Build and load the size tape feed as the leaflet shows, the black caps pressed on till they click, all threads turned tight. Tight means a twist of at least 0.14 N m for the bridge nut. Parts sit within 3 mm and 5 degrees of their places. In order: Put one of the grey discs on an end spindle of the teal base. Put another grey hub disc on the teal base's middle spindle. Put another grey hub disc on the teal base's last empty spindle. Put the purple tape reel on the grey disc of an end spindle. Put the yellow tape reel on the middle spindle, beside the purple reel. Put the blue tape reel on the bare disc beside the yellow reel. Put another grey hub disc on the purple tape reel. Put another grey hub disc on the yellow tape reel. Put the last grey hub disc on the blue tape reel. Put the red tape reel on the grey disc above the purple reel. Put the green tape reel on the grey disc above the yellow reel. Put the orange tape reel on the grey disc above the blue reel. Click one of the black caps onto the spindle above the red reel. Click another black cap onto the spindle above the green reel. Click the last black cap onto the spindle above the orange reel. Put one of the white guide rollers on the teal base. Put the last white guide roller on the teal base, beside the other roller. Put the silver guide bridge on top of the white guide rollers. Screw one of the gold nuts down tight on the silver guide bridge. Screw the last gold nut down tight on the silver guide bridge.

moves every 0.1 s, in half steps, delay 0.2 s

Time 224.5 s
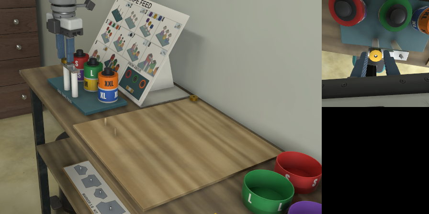C527 R436598508500600500582500443032e404456484

R500500500501392502500
R500500500500392500500
R500500500500392500500
R500500500502392499500
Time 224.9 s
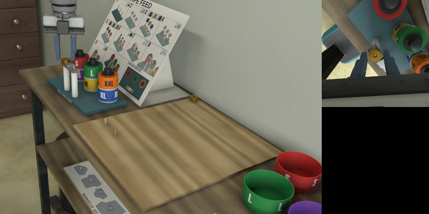C527 R436598508500600500598500521032e404456484

R500500500502392499500
R499500498500392500500
R500500500500392500500
R500500500501392502500
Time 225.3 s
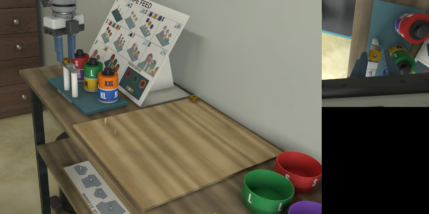C527 R436598508500600500552500585032e404455484

R500498500501392502500
R500498500500408500491
R500500500500484500500
R500500500500566500500
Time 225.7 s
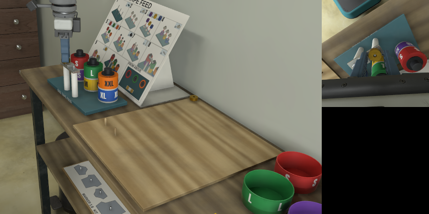C527 R436598508500600500475500597032e404456484

R500500500500604500500
R498500501499612498500
R499500502499612498500
R499500502500612500500
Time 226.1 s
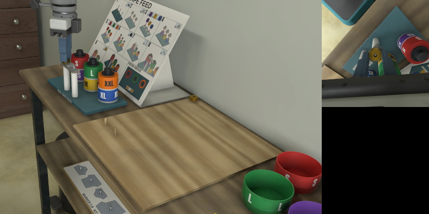C527 R436598508500600500520500598025e404455483

R499500502500612500500
R499500502500612500500
R499500502500610500500
R501500502500610500500
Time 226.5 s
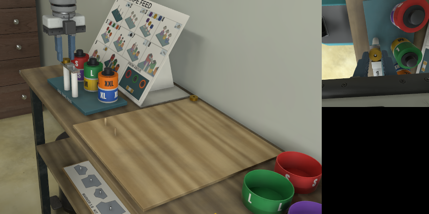C527 R436598508500600500586500551025e404455484

R501500502500612500500
R501500502500612500500
R501500502500612500500
R501500502500612500500
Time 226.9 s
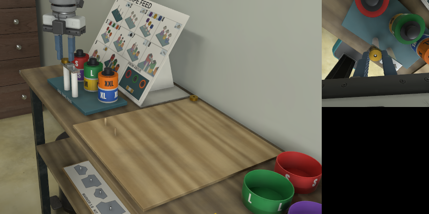C527 R436598508500600500595500470025e404456484

R501498502499610498500
R501498502499610498500
R499498502500610500500
R499498502500612500500
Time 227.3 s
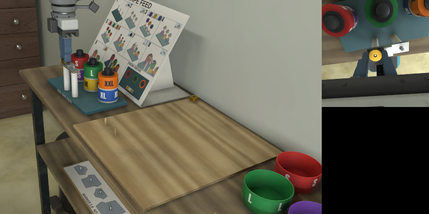C527 R436598508500600500542500409025e404456484

R499498502500612500500
R499498502500610500500
R501498502500610500500
R501498502499612498500
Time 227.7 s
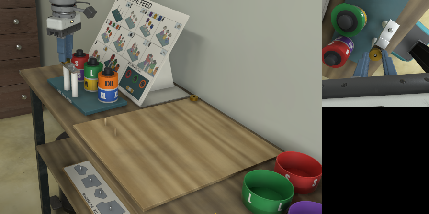C527 R436598508500600500470500404025e404456484

R501498502499612498500
R501498502500610500500
R501498502500610500500
R501498502499612498500
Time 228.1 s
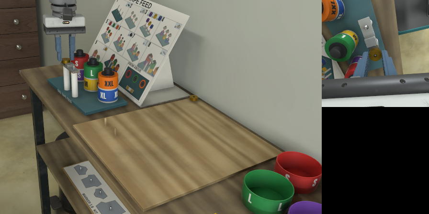C527 R436598508500600500409500458025e404456484

R501498502499612498500
R501498502499602498500
R501498502502564499500
R501498502502524499500
